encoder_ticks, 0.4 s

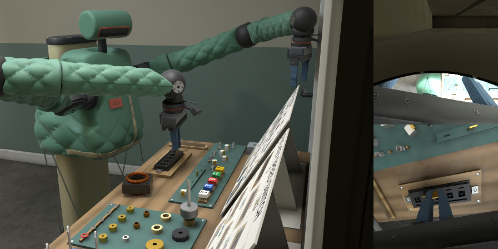R joints 126 59 -119 127 -71 76 -132, 599 -246 69, -2 10 -99, 23 -97 -11, 11. L joints 115 29 -99 78 -70 98 -131, 880 124 247, 0 0 -100, 0 -100 0, 110. Torso joints 486. Camera 1259 -1222 491, -51 81 -29, 85 53 -1
3481,2716,691,3491,1241,2917,551,11,3355,2379,925,2936,1252,3160,554,110,486

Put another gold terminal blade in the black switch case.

3468,2725,682,3511,1229,2898,560,8,3354,2379,925,2936,1252,3160,554,110,486
